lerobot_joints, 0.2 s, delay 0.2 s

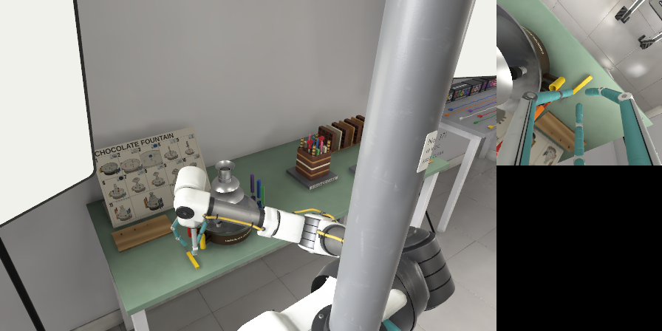R joints 53 22 -56 97 43 -103 -48, 646 -94 85, 22 -4 -97, -22 97 -9, 29, tips 0 -21 200, 18 10 200, -18 10 200. Torso joints 390. Base. Camera -152 229 907, 70 -48 -52, -56 -83 1
{"j1.pos": 52.5, "j2.pos": 22.0, "j3.pos": -56.2, "j4.pos": 97.1, "j5.pos": 42.5, "j6.pos": -102.9, "j7.pos": -48.1, "grip.pos": 17, "thumb_x.pos": 0.0, "thumb_y.pos": -21.2, "thumb_z.pos": 199.8, "index_x.pos": 18.0, "index_y.pos": 10.2, "index_z.pos": 199.5, "middle_x.pos": -18.0, "middle_y.pos": 10.4, "middle_z.pos": 199.7, "t1.pos": 389.9, "forward.pos": 0.0, "left.pos": 0.0, "turn_left.pos": 0.0}

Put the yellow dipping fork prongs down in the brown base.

{"j1.pos": 50.4, "j2.pos": 18.4, "j3.pos": -53.0, "j4.pos": 88.5, "j5.pos": 43.7, "j6.pos": -102.2, "j7.pos": -38.1, "grip.pos": 17, "thumb_x.pos": 0.0, "thumb_y.pos": -20.6, "thumb_z.pos": 199.2, "index_x.pos": 18.3, "index_y.pos": 10.3, "index_z.pos": 199.3, "middle_x.pos": -18.4, "middle_y.pos": 10.1, "middle_z.pos": 199.1, "t1.pos": 389.9, "forward.pos": 0.0, "left.pos": -0.1, "turn_left.pos": 0.0}
